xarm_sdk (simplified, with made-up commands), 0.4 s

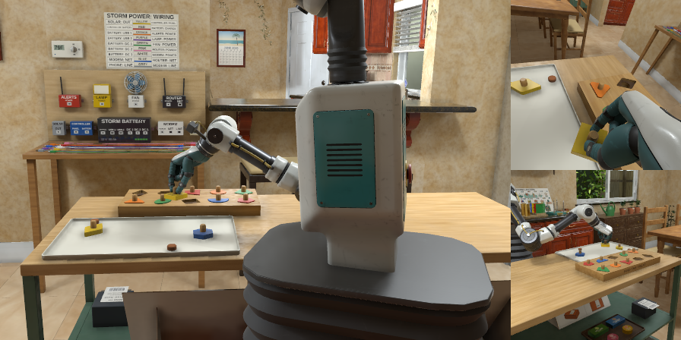R 554 -407 104, 14 35 -93, 93 -36 0, 3, tips 15 35 124, 16 60 125, 7 45 62, -10 42 56, -22 42 51. Base. Camera -95 854 461, 30 -93 -21, -95 -31 2
arm.set_servo_cartesian([554.2, -406.5, 103.7, -180.0, -22.2, 68.9])
arm.set_gripper_position(27)
arm.move_thumb(15.2, 34.5, 123.9)
arm.move_index(15.6, 59.9, 125.2)
arm.move_middle(6.9, 45.3, 62.4)
arm.move_ring(-10.3, 42.2, 56.0)
arm.move_little(-22.0, 42.2, 50.5)
base.move(0.0, 0.0, 0.0)

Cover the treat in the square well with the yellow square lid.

arm.set_servo_cartesian([556.0, -495.3, 98.9, -180.1, -21.8, 45.3])
arm.set_gripper_position(0)
arm.move_thumb(16.3, 47.6, 119.6)
arm.move_index(17.8, 46.9, 121.0)
arm.move_middle(6.8, 45.2, 62.3)
arm.move_ring(-10.7, 42.6, 55.7)
arm.move_little(-21.7, 42.2, 50.4)
